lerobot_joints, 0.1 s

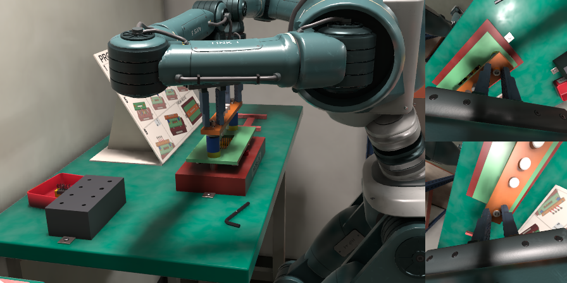R joints 97 46 -88 133 99 -92 138, 309 -137 149, 0 0 -100, 77 64 0, 20. L joints 91 27 -82 125 -84 97 -136, 307 54 150, -1 0 -100, 83 56 0, 20. Torso joints 338. Base. Camera 38 1051 456, 25 -91 -32, -97 -25 -3
{"right_j1.pos": 97.3, "right_j2.pos": 45.7, "right_j3.pos": -87.5, "right_j4.pos": 133.3, "right_j5.pos": 99.1, "right_j6.pos": -91.8, "right_j7.pos": 138.0, "right_grip.pos": 18, "left_j1.pos": 91.0, "left_j2.pos": 26.6, "left_j3.pos": -81.6, "left_j4.pos": 125.3, "left_j5.pos": -83.8, "left_j6.pos": 96.7, "left_j7.pos": -136.5, "left_grip.pos": 18, "t1.pos": 338.1, "forward.pos": 0.0, "left.pos": 0.0, "turn_left.pos": 0.0}

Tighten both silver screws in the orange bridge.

{"right_j1.pos": 96.0, "right_j2.pos": 45.4, "right_j3.pos": -85.8, "right_j4.pos": 133.2, "right_j5.pos": 99.2, "right_j6.pos": -93.2, "right_j7.pos": 108.9, "right_grip.pos": 18, "left_j1.pos": 93.4, "left_j2.pos": 26.9, "left_j3.pos": -83.3, "left_j4.pos": 125.5, "left_j5.pos": -82.7, "left_j6.pos": 94.9, "left_j7.pos": -106.7, "left_grip.pos": 18, "t1.pos": 336.5, "forward.pos": -0.1, "left.pos": 0.1, "turn_left.pos": 0.0}
